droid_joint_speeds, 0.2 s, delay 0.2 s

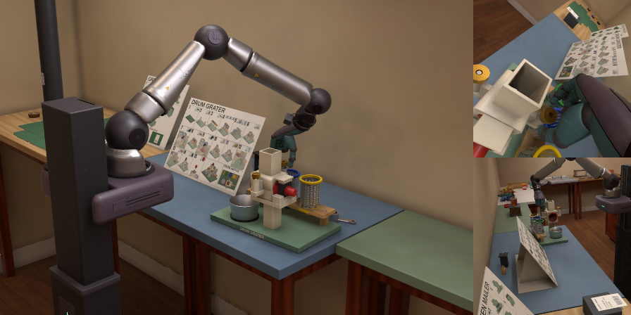R joints 5 53 -33 75 55 89 -142, 546 -121 1099, 0 0 -100, -5 100 0, 26, tips 15 18 124, 15 75 125, 6 44 68, -10 42 59, -21 40 54. Torso joints 852. Base. Camera -870 -1382 1759, 66 68 -32, 72 -69 0

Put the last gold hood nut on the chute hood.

[0.00, -0.02, 0.00, -0.01, -0.01, 0.02, 0.02, 0.74, 0.000, 0.000, 0.000, 0.000, 0.000, 0.000, 0.000, 0.000, 0.000, 0.000, 0.001, 0.005, -0.001, 0.000, 0.005, 0.000, 0.000, 0.000, 0.00]
